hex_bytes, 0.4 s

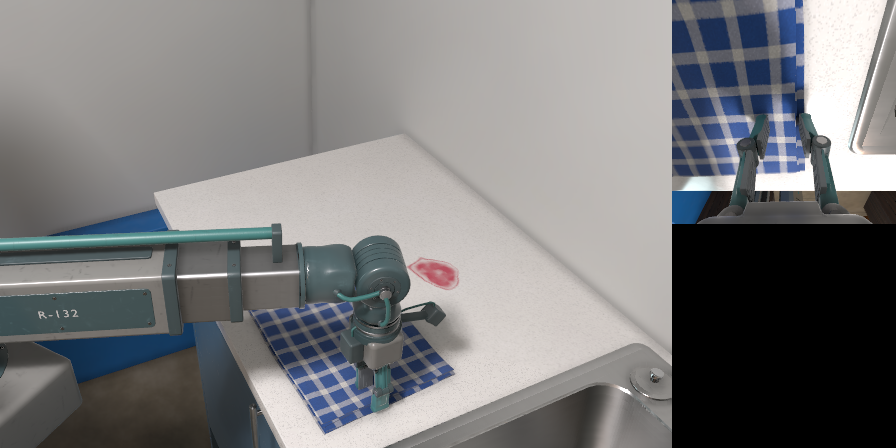R 58 798 707, -1 100 2, 45 2 -89, 35. Base. Camera 1726, 0 58 82, 100 -1 0

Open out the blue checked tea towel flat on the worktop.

8037BC8017AB802800BAA800800800
